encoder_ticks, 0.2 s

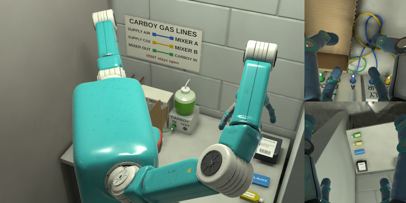R joints 127 63 -75 86 131 -116 -28, 362 -211 708, 0 0 -100, 0 100 0, 126, tips 0 -73 123, 72 0 123, 0 72 123, -72 0 123. L joints 8 113 -89 142 19 -30 91, 58 464 164, -1 -1 -100, -97 -25 1, 65, tips 0 39 123, 39 0 123, 0 -39 123, -39 0 123. Torso joints 629. Base. Camera -12 -948 1426, 12 77 -63, 99 -16 -2
3493,2760,1195,3029,3535,733,1725,126,0,-73,123,72,0,123,0,72,123,-72,0,123,2142,3330,1039,3663,2269,1707,3080,65,0,39,123,39,0,123,0,-39,123,-39,0,123,629,0,0,2048

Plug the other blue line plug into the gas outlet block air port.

3493,2759,1195,3029,3535,733,1725,126,0,-73,123,72,0,123,0,72,123,-72,0,123,2142,3356,1042,3678,2281,1718,3069,65,0,39,123,40,0,123,0,-40,123,-40,0,124,629,0,0,2048
